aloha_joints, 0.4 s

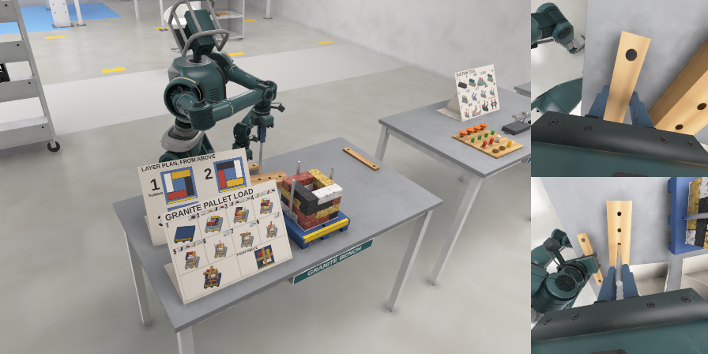R joints 110 58 -99 119 -77 92 16, 391 -228 251, 1 1 -100, 70 -72 0, 11. L joints 80 -14 -108 88 -100 74 150, 289 -149 30, 1 0 -100, 71 -71 1, 35. Torso joints 407. Base. Camera 674 -1660 1034, -15 82 -56, 98 21 5
[1.396, -0.248, -1.892, 1.529, -1.748, 1.293, 2.615, 0.32, 1.920, 1.004, -1.719, 2.068, -1.346, 1.600, 0.282, 0.10, 0.407, 0.000, 0.000, 0.000]

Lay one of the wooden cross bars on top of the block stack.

[1.589, -0.217, -1.696, 1.632, -1.573, 1.444, 2.632, 0.00, 2.115, 0.931, -1.617, 1.909, -1.135, 1.814, 0.253, 0.00, 0.408, 0.000, 0.000, 0.000]
